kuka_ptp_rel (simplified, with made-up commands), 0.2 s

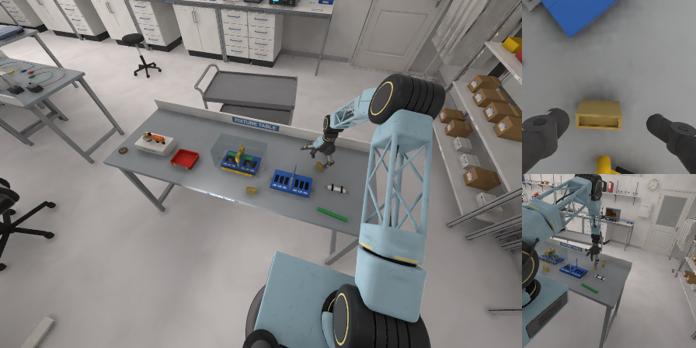R joints -3 58 10 83 -12 39 -34, 822 128 85, 1 1 -100, 62 79 1, 76, tips 0 -51 176, 30 125 157, 0 48 178, -30 125 157. Torso joints 621. Base. Camera 10 227 963, 56 18 -81, 31 -95 0

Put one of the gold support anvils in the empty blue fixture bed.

PTP_REL {A1 -0.12, A2 0.19, A3 -0.06, A4 -0.10, A5 -0.03, A6 -0.09, A7 0.09}
GRIP(76.1)
